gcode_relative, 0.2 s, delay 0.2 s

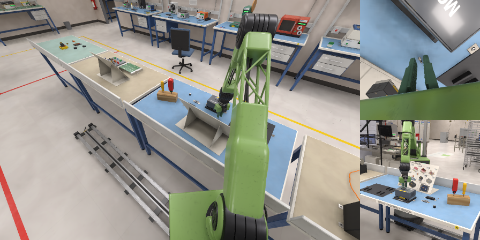R 791 -205 21, 0 0 -100, 22 -97 0, 16. Base. Camera 20 188 852, 67 -5 -74, -8 -100 0

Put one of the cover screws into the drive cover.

G91 G1 X0.1 Y2.0 Z-9.0 A0.0 B0.0 C-0.5 S16.3
